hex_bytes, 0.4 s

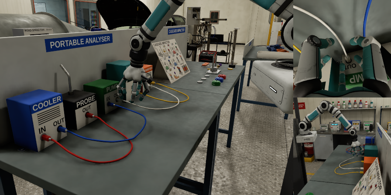R -71 344 1038, -17 98 10, -97 -19 17, 77, tips 0 -46 146, 43 -14 147, 27 37 147, -28 39 147, -43 -14 146. Base. Camera 419, 0 32 95, 100 0 0

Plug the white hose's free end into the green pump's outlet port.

8FF52E49F9B188D7F58588008008008008008008008008008057F17FE800800800800800800
